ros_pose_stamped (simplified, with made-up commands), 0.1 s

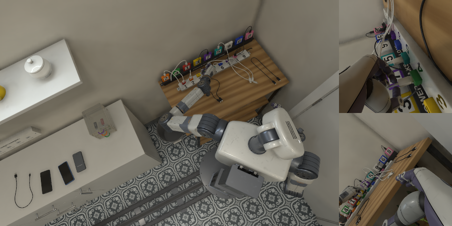R 417 -86 842, -3 100 2, 100 3 1, 96, tips 15 -12 123, 21 106 124, 4 106 125, -13 107 122, -28 104 102. L 543 429 894, 56 70 -45, -78 62 0, 1, tips 17 -34 107, 18 -57 108, 7 -43 74, -10 -40 66, -21 -39 60. Base. Camera -201 157 2256, 23 25 -94, 42 -90 -13
right_pose: {position: {x: 0.4165, y: -0.0860, z: 0.8415}, orientation: {x: -0.482, y: -0.507, z: -0.500, w: 0.510}}
right_gripper: {position: 0.0960}
right_thumb: {thumb_x: 0.0150, thumb_y: -0.0120, thumb_z: 0.1231}
right_index: {index_x: 0.0211, index_y: 0.1057, index_z: 0.1242}
right_middle: {middle_x: 0.0040, middle_y: 0.1063, middle_z: 0.1253}
right_ring: {ring_x: -0.0125, ring_y: 0.1067, ring_z: 0.1216}
right_little: {little_x: -0.0281, little_y: 0.1044, little_z: 0.1022}
left_pose: {position: {x: 0.5429, y: 0.4287, z: 0.8936}, orientation: {x: -0.371, y: 0.767, z: 0.227, w: 0.473}}
left_gripper: {position: 0.0010}
left_thumb: {thumb_x: 0.0173, thumb_y: -0.0342, thumb_z: 0.1066}
left_index: {index_x: 0.0184, index_y: -0.0571, index_z: 0.1082}
left_middle: {middle_x: 0.0065, middle_y: -0.0433, middle_z: 0.0741}
left_ring: {ring_x: -0.0097, ring_y: -0.0403, ring_z: 0.0661}
left_little: {little_x: -0.0215, little_y: -0.0392, little_z: 0.0595}
base: {forward: 0.0000, left: 0.0000, turn_left: 0.000}

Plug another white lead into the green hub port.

left_pose: {position: {x: 0.5429, y: 0.4286, z: 0.8916}, orientation: {x: -0.371, y: 0.767, z: 0.227, w: 0.473}}
left_gripper: {position: 0.0004}
left_thumb: {thumb_x: 0.0173, thumb_y: -0.0372, thumb_z: 0.1066}
left_index: {index_x: 0.0194, index_y: -0.0521, index_z: 0.1082}
left_middle: {middle_x: 0.0065, middle_y: -0.0433, middle_z: 0.0743}
left_ring: {ring_x: -0.0098, ring_y: -0.0397, ring_z: 0.0662}
left_little: {little_x: -0.0209, little_y: -0.0389, little_z: 0.0600}
base: {forward: 0.0001, left: -0.0001, turn_left: 0.000}
